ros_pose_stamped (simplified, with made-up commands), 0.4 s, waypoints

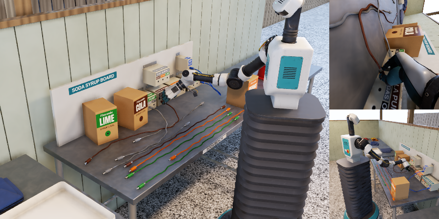R 618 -423 59, 58 -30 -76, 46 89 0, 2, tips 16 35 124, 16 60 125, 7 46 63, -10 43 56, -22 42 51. Base. Camera 307 1679 1053, 13 -89 -44, -99 -15 1
pose: {position: {x: 0.6181, y: -0.4233, z: 0.0589}, orientation: {x: 0.222, y: 0.911, z: -0.080, w: 0.339}}
gripper: {position: 0.0022}
thumb: {thumb_x: 0.0156, thumb_y: 0.0354, thumb_z: 0.1239}
index: {index_x: 0.0164, index_y: 0.0596, index_z: 0.1255}
middle: {middle_x: 0.0069, middle_y: 0.0456, middle_z: 0.0628}
ring: {ring_x: -0.0102, ring_y: 0.0429, ring_z: 0.0558}
little: {little_x: -0.0220, little_y: 0.0419, little_z: 0.0506}
base: {forward: 0.0000, left: 0.0000, turn_left: 0.000}

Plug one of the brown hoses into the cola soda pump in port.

pose: {position: {x: 0.6182, y: -0.4236, z: 0.0577}, orientation: {x: 0.227, y: 0.911, z: -0.082, w: 0.335}}
gripper: {position: 0.0001}
thumb: {thumb_x: 0.0154, thumb_y: 0.0425, thumb_z: 0.1219}
index: {index_x: 0.0173, index_y: 0.0516, index_z: 0.1235}
middle: {middle_x: 0.0069, middle_y: 0.0456, middle_z: 0.0629}
ring: {ring_x: -0.0104, ring_y: 0.0432, ring_z: 0.0557}
little: {little_x: -0.0216, little_y: 0.0419, little_z: 0.0505}
base: {forward: 0.0001, left: 0.0000, turn_left: 0.001}
